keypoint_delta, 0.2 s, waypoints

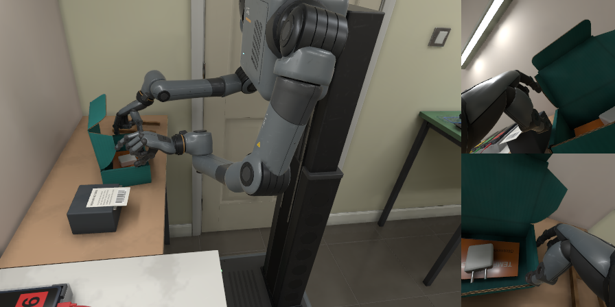R -345 561 987, 2 96 -27, -99 6 13, 40, tips 16 8 124, 27 84 125, 6 44 75, -13 40 67. L -275 506 762, -78 59 -23, 53 80 27, 40, tips 16 -8 123, 27 -86 125, 6 -44 75, -13 -40 67. Base. Camera 626, 3 53 85, 100 -6 0

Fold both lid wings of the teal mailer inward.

R501486502502500496493501502t500499500i500500500m500500500r500500500 L502493492518515510517531500t500500500i500502500m500500499r500500500 B500500500
